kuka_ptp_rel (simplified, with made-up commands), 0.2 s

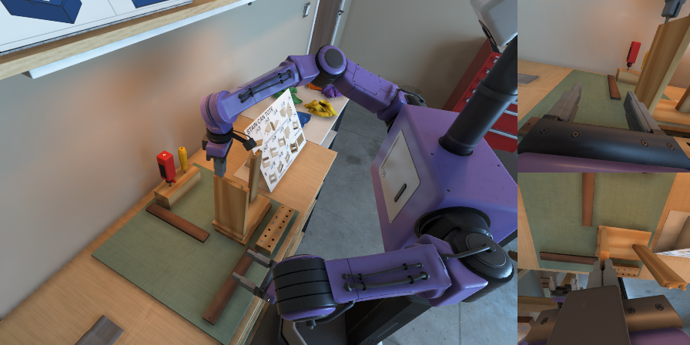R joints 114 5 58 62 -26 -93 75, 588 -24 304, 0 0 -100, -2 -100 0, 6. L joints 91 19 13 115 -82 126 111, 466 166 127, 95 -32 0, -32 -95 0, 72. Torso joints 845. Base. Camera 424 537 874, 6 -71 -70, -98 -17 9

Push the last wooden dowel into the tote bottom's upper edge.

R: PTP_REL {A1 -0.55, A2 -0.30, A3 -0.21, A4 -0.37, A5 -0.27, A6 0.47, A7 -0.28}
R: GRIP(0.0)
L: PTP_REL {A1 0.01, A2 -0.08, A3 -0.01, A4 -0.17, A5 0.28, A6 -0.26, A7 0.32}
